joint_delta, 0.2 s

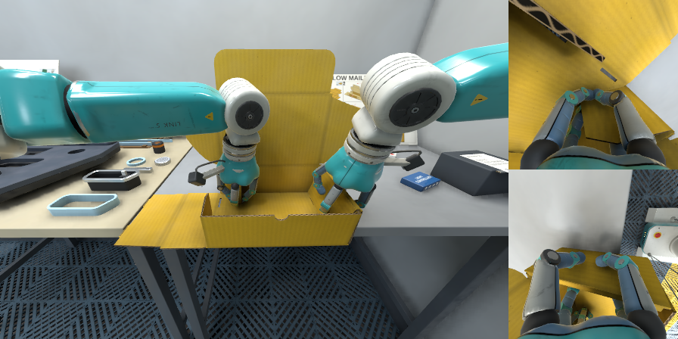R joints 65 47 -76 112 -126 77 128, 451 -161 866, 32 2 -95, -67 72 -21, 40, tips 0 -24 120, 14 0 122, 0 30 121, -26 0 121. L joints 64 15 -66 76 -129 91 156, 492 42 836, 20 11 -97, 4 99 12, 1, tips 0 7 123, 6 0 122, 0 -8 123, -7 0 120. Torso joints 468. Base. Head 0 29. Camera 165 0 1089, 88 0 -48, 0 -100 0

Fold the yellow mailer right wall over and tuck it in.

R504484481496446512531483t500502499i477500486m500485495r513500495 L492493496480507484482499t500473480i469500472m500534470r529500476 T499 E499500
